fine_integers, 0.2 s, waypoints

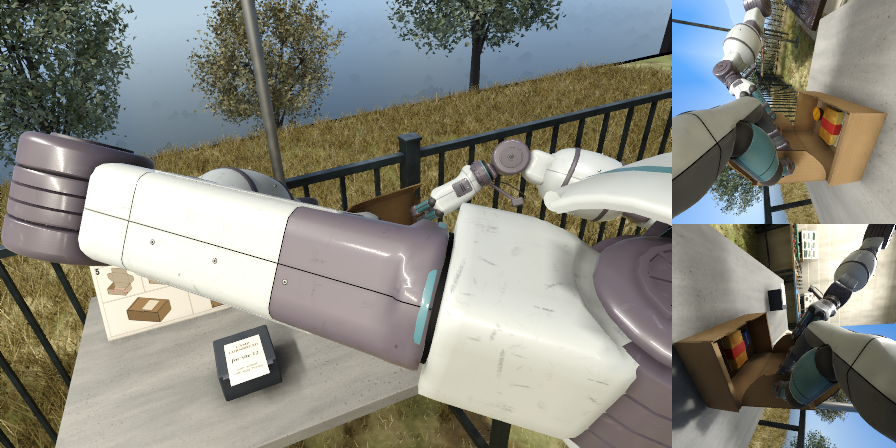R 758 -83 179, 70 28 -65, -30 95 9, 0, tips 24 38 152, 29 59 154, 6 57 152. L 754 97 177, 71 -27 -65, 30 95 -7, 0, tips 23 -37 152, 30 -58 153, 6 -56 152. Base. Camera -52 454 722, 82 -30 -49, -40 -91 -10
75799,-8320,17875,-2989,22792,2625,0,2363,3841,15250,2927,5943,15356,598,5652,15250,75351,9708,17714,3065,22637,-2446,0,2256,-3680,15217,2961,-5780,15313,634,-5577,15205,0,0,0

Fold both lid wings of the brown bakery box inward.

74341,-8213,16775,-3242,22060,2811,0,2160,4844,14951,2925,4915,14946,603,5657,15225,74010,9639,16404,3262,22005,-2742,0,2259,-4771,14932,2904,-4995,14973,639,-5616,15228,-8,15,4
